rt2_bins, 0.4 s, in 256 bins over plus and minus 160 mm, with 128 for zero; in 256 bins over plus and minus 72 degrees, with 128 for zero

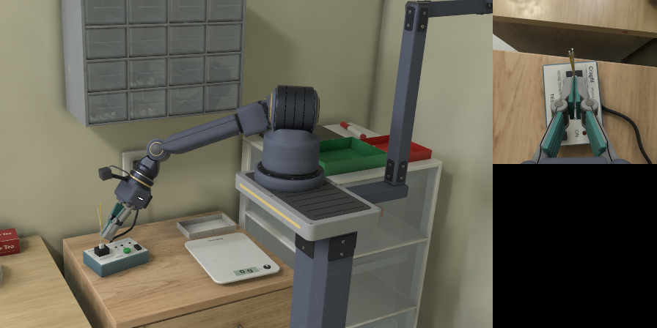R 507 230 86, -7 59 -80, 99 15 2, 0. Camera -846 653 780, 81 -47 -34, -49 -87 5

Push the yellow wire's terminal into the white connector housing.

0 128 128 126 128 128 128 255
